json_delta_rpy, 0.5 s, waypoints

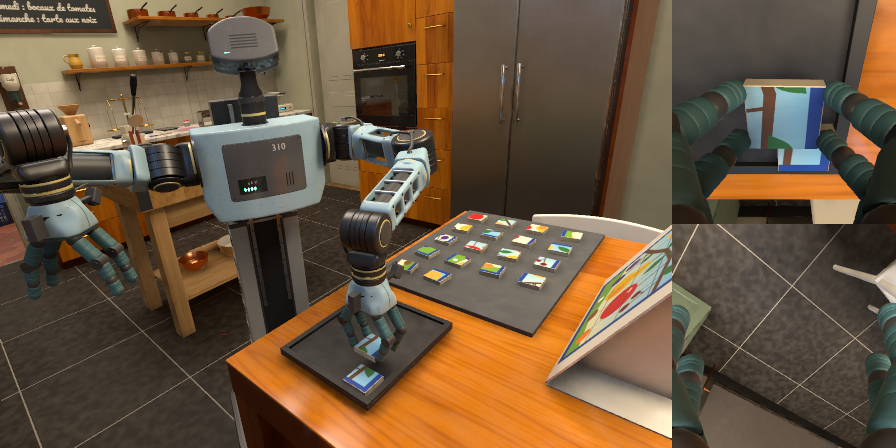R 451 -362 260, -1 0 -100, 43 91 0, 112, tips 19 -66 131, 19 66 131, -19 66 131, -19 -66 131. L 548 68 60, 0 0 -100, 91 41 0, 45, tips 19 31 131, 19 -30 131, -19 -30 131, -19 30 131. Base. Camera 1089 -172 526, -88 31 -36, 36 93 -9

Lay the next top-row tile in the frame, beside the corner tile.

{"right": {"position": {"x": 0.0, "y": 0.1, "z": 0.1}, "index": {"index_x": 0.0, "index_y": -0.1, "index_z": 0.0}, "middle": {"middle_x": 0.0, "middle_y": -0.1, "middle_z": 0.0}, "ring": {"ring_x": 0.0, "ring_y": 0.1, "ring_z": 0.0}}, "left": {"position": {"x": 2.0, "y": -1.4, "z": -25.8}, "rotation": {"roll": 0.1, "pitch": -0.1, "yaw": 0.7}, "grip": 0.27, "thumb": {"thumb_x": 0.0, "thumb_y": -6.6, "thumb_z": -1.8}, "index": {"index_x": 0.0, "index_y": 10.8, "index_z": -2.4}, "middle": {"middle_x": 0.0, "middle_y": 11.3, "middle_z": -2.4}, "ring": {"ring_x": 0.0, "ring_y": -10.9, "ring_z": -2.4}}, "base": {"forward": 0.0, "left": 0.1, "turn_left": 0.0}}
